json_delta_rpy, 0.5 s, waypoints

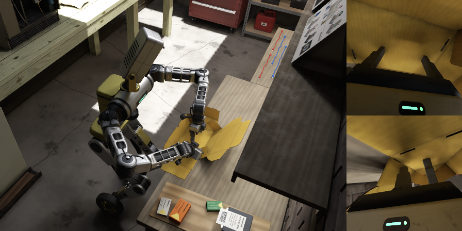R 475 -46 35, 23 73 -64, -96 29 0, 0. L 422 57 15, 5 0 -100, 4 100 0, 100. Base. Camera 738 -1130 1347, -26 67 -70, 91 41 5

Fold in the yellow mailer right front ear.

{"right": {"position": {"x": -35.7, "y": -100.5, "z": 12.3}, "rotation": {"roll": 0.3, "pitch": 0.1, "yaw": 6.0}}, "left": {"position": {"x": 0.5, "y": 0.8, "z": -9.8}, "rotation": {"roll": -0.3, "pitch": 0.2, "yaw": -0.1}}}
